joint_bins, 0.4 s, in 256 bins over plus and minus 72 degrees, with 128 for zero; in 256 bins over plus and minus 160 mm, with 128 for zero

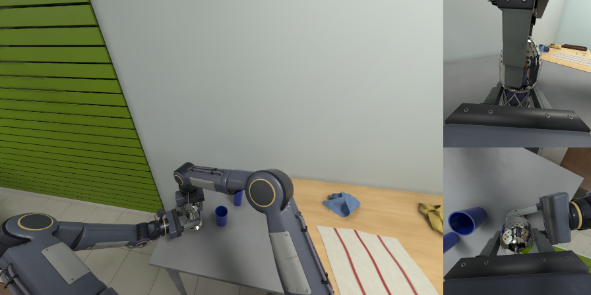R joints -36 63 17 66 -31 70 40, 450 170 110, 0 0 -100, -36 93 0, 66. L joints 60 54 31 117 67 42 12, 451 168 58, 52 -84 -18, -85 -53 0, 57. Torso joints 485. Camera 61 9 718, 83 6 -56, 8 -100 0

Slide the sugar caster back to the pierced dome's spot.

119 126 110 128 144 124 203 141 128 128 128 128 128 128 128 119 128
